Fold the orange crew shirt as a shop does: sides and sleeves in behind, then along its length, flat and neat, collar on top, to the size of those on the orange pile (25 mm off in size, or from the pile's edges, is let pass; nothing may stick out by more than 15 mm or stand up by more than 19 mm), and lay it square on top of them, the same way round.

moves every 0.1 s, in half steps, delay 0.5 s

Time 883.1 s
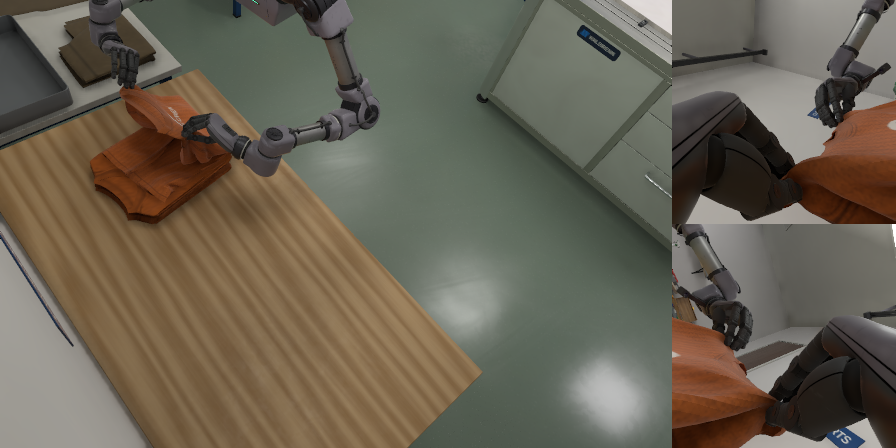C557 R395779528517539410565427480000t515537625i521552626m505551627r489547621l472548610e403770648 L442779490408539498533573440000t515463625i521448626m505449626r489453621l472452610e558772521

hold
hold
R492508490504500498500 L492508490504500496500
R486516482508500494500 L486514482508500494500
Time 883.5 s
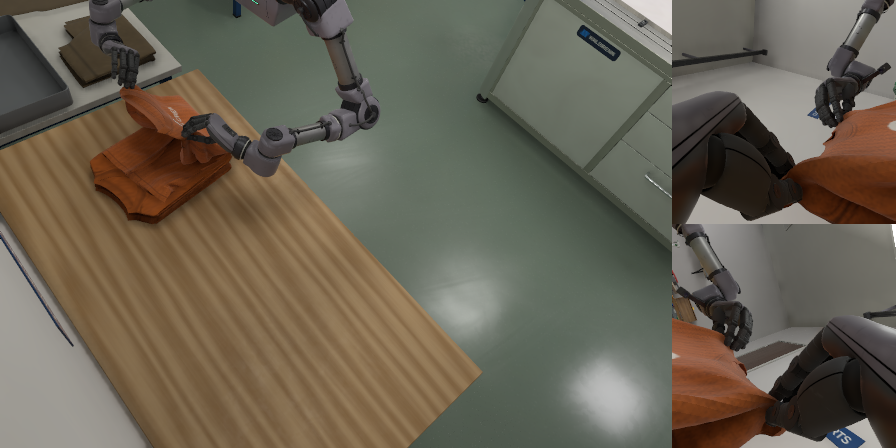C557 R396779528517539410565426480000t515537625i521552626m505551627r489547621l472548610e403771648 L442780490408539498533573440000t515463625i521448626m505449626r489453621l472452610e558772521

R482518476508500494500 L482516476508500494500
R482516478508500494500 L484518478508498492500
R482518478510502494500 L484518478508498492500
R482518480510502494500 L482516478508498492500
R482518478510500494500 L482518476508500492500
R482518478510500494500 L482518478508500492500
